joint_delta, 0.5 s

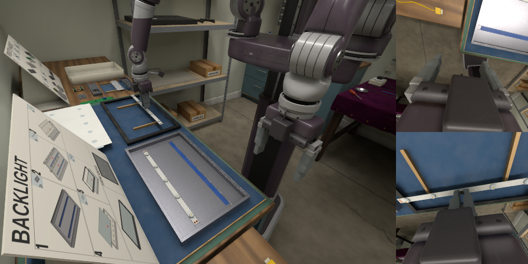R joints 44 61 21 82 -4 20 -25, 343 -472 880, -6 3 -100, -25 -97 -1, 12. L joints -5 36 26 91 -2 26 -8, 464 156 1012, 0 2 -100, -26 -97 -2, 94. Torso joints 867. Base. Camera 841 212 1306, -66 -50 -57, -63 78 5

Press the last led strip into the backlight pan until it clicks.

R347432549584514437641495 L500499500501500500501500 B500500500
